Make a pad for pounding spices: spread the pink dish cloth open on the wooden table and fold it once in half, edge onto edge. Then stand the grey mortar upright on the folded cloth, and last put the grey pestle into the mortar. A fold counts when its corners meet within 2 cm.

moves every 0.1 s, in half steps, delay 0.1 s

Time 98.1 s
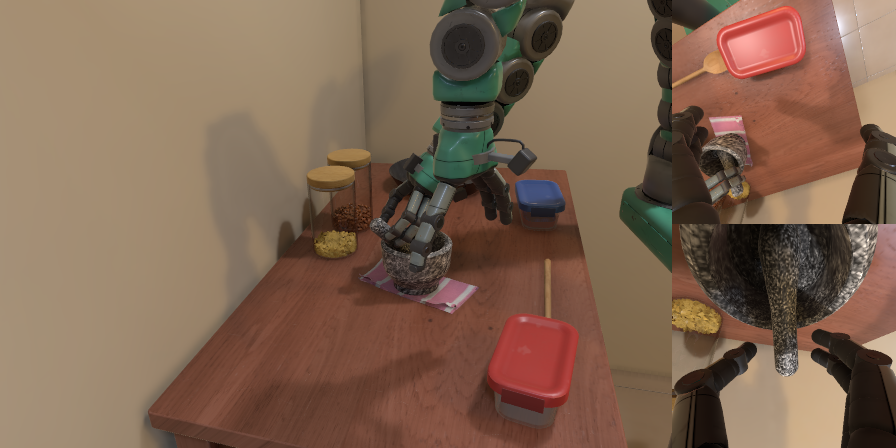C524 R518591462439579489517500401059t500461645i512537647m488538647e589480471 L535568398500600500428500431126t500589637i512412638m488412638e584462378

R530460505500500496500
R543456508501500493500
R554448510502500490500
R566446511503500486500
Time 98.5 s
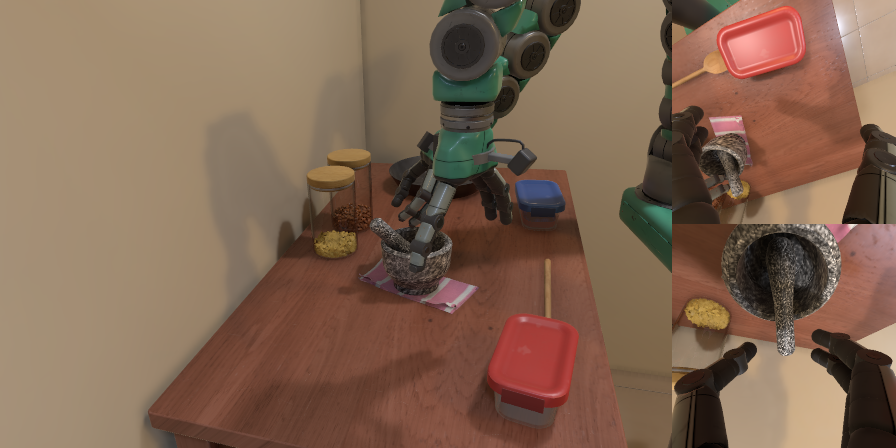C524 R528580464443581490517500401059t500461645i512537647m488538647e602470475 L535568398500600500428500431126t500589637i512412638m488412638e583462378

R575446512502500484500
R580444514504500483500
R571452513502500484500e568458523
R559460510503500486500e557468517
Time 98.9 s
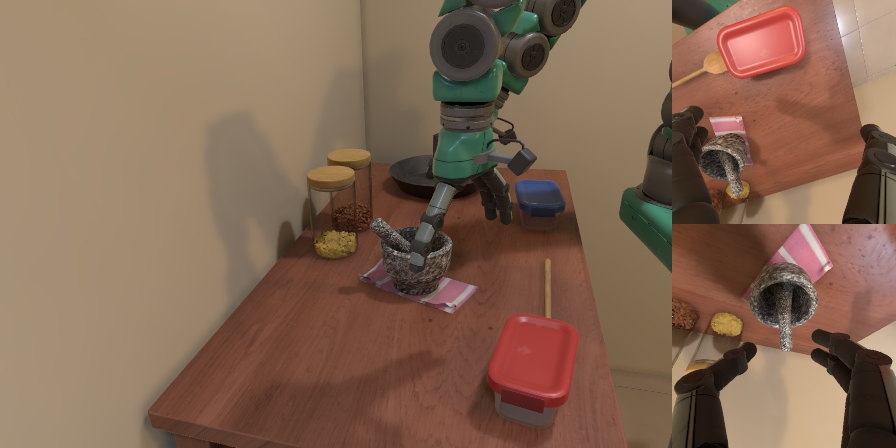C524 R544568466451587492517500401059t500461645i512537647m488538647e618460481 L535568398500600500428500431126t500589637i512412638m488412638e583462378

R542472506502500490500
R526482504501500493500
R512492502
hold
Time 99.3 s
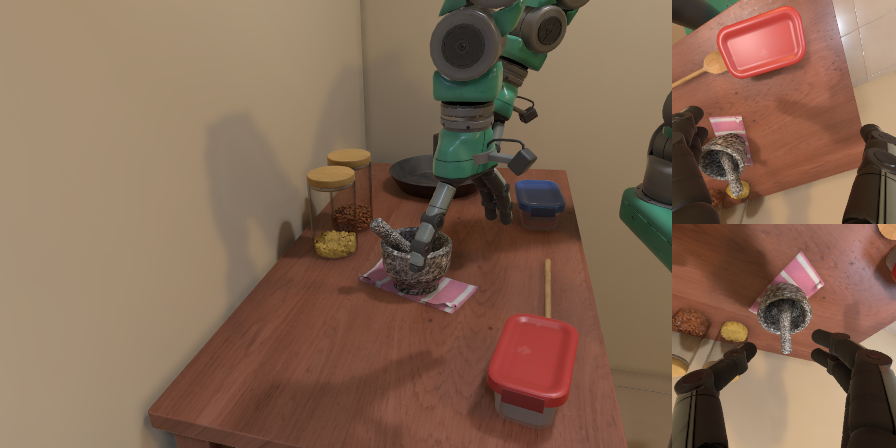C524 R550564467455589492517500401059t500461645i512537647m488538647e624457484 L535568398500600500428500431126t500589637i512412638m488412638e584462378

hold
hold
hold
hold
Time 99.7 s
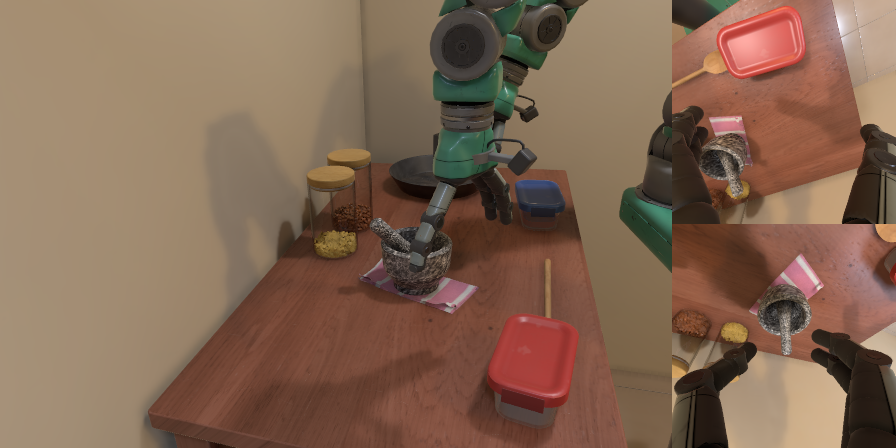C524 R550564467456589492517500401059t500461645i512537647m488538647e624457484 L535568398500600500428500431126t500589637i512412638m488412638e584462378

hold
hold
hold
hold
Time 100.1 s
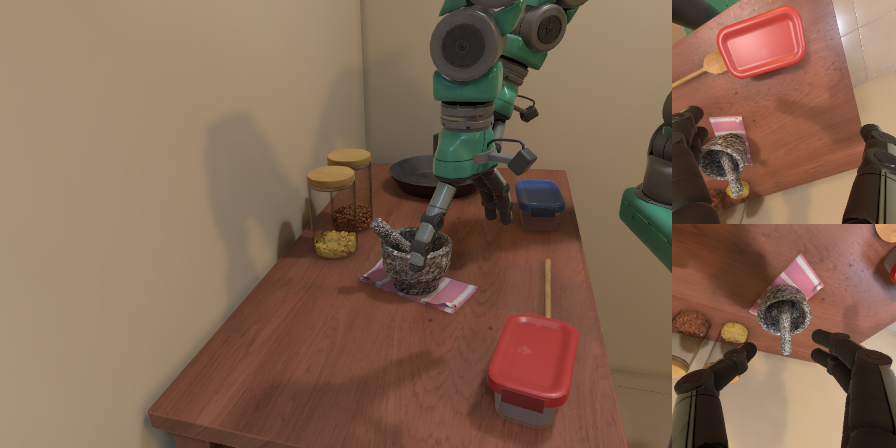C524 R550564467456589492517500401059t500461645i512537647m488538647e624457484 L535568398500600500428500431126t500589637i512412638m488412638e584462378

done
